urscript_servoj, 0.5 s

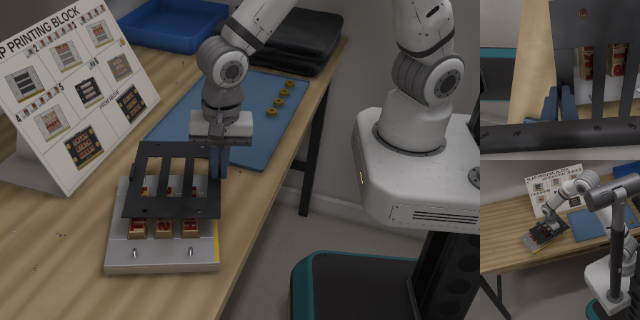R joints -30 24 114 0 41 114, 468 235 77, 0 0 -100, 99 10 0, 5. Torso joints 434. Camera 397 988 655, 4 -81 -59, -100 -8 5
servoj([-0.5241, 0.4226, 1.9971, -0.0015, 0.7243, 1.9925])
rq_move(242)
set_torso([0.434])

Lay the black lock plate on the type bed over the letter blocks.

servoj([-0.6220, 0.5175, 1.8688, -0.0074, 0.7482, 2.0395])
rq_move(255)
